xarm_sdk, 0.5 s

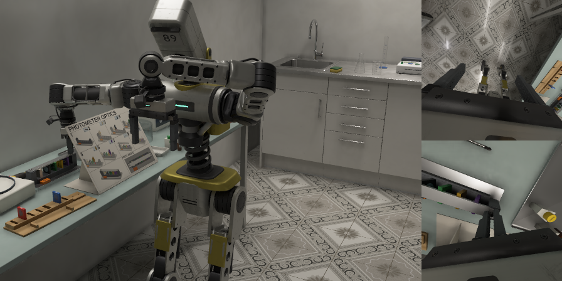R -79 -687 891, 0 0 -100, -85 -53 0, 9. L 449 126 1216, 0 0 -100, 0 -100 0, 110. Base. Camera 1479 832 1639, -84 -44 -32, -46 89 0
right.set_servo_cartesian([-78.6, -687.5, 891.2, 180.0, 0.0, -58.1])
right.set_gripper_position(72)
left.set_servo_cartesian([448.5, 126.0, 1215.6, 180.0, 0.0, 0.1])
left.set_gripper_position(850)
base.move(0.0, 0.0, 0.0)

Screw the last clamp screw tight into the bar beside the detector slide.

right.set_servo_cartesian([-78.6, -687.3, 891.3, 180.0, 0.0, -121.5])
right.set_gripper_position(3)
base.move(0.1, 0.0, 0.0)
